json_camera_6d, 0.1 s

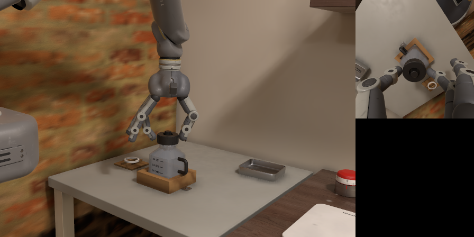R -28 40 1104, -4 98 21, -100 -2 -9, 61, tips 0 -44 176, 30 96 176, 0 41 178, -30 105 172. Base. Camera 420, 3 -98 -21
{"arm": {"position": [-0.028, 0.040, 1.104], "rotation": [0.085, 0.217, -0.973, -0.996, -0.016, -0.090], "gripper": 0.061, "thumb": [0.000, -0.044, 0.176], "index": [0.030, 0.096, 0.176], "middle": [0.000, 0.041, 0.178], "ring": [-0.030, 0.105, 0.172]}, "base": [0.000, 0.000, 0.000]}

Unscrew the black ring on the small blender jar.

{"arm": {"position": [-0.028, 0.040, 1.104], "rotation": [-0.368, 0.180, -0.912, -0.929, -0.111, 0.353], "gripper": 0.067, "thumb": [0.000, -0.047, 0.176], "index": [0.030, 0.113, 0.166], "middle": [0.000, 0.044, 0.178], "ring": [-0.030, 0.121, 0.160]}, "base": [0.000, 0.000, 0.000]}
